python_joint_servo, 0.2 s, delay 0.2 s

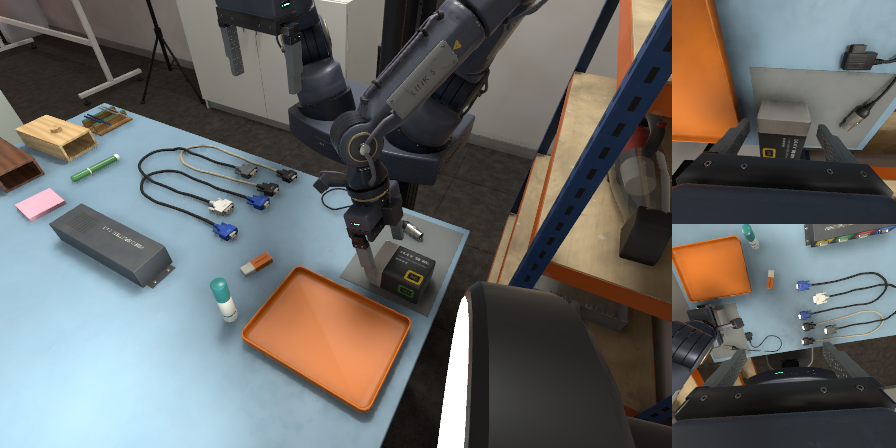R joints -40 34 -2 67 -15 92 40, 445 14 321, 0 0 -100, 0 -100 0, 110. L joints 5 35 12 106 -55 60 -46, 450 259 59, -1 31 -95, -100 -4 0, 96. Torso joints 456. Camera 858 428 561, -59 -40 -71, -56 83 0
right.servo_j([-0.699, 0.585, -0.028, 1.169, -0.257, 1.612, 0.692])
right.gripper.move(0.110)
left.servo_j([0.092, 0.613, 0.208, 1.844, -0.955, 1.039, -0.794])
left.gripper.move(0.096)
torso.move(0.456)

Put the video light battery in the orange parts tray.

left.servo_j([0.099, 0.695, 0.166, 1.858, -1.025, 0.948, -0.728])
